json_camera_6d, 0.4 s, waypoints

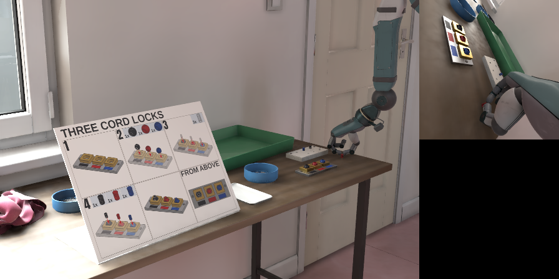R 439 53 1898, 1 90 43, -97 -10 24, 0, tips 17 35 107, 19 54 108, 6 43 71. Base. Camera 563, 0 -96 -27
{"arm": {"position": [0.439, 0.053, 1.898], "rotation": [-0.261, 0.419, -0.870, -0.965, -0.103, 0.240], "gripper": 0.000, "thumb": [0.017, 0.035, 0.107], "index": [0.019, 0.054, 0.108], "middle": [0.006, 0.043, 0.071]}, "base": [0.000, 0.000, 0.000]}

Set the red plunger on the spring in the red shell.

{"arm": {"position": [0.439, 0.049, 1.897], "rotation": [-0.262, 0.421, -0.869, -0.965, -0.103, 0.241], "gripper": 0.001, "thumb": [0.018, 0.038, 0.106], "index": [0.019, 0.051, 0.107], "middle": [0.006, 0.043, 0.070]}, "base": [0.000, 0.000, -0.001]}
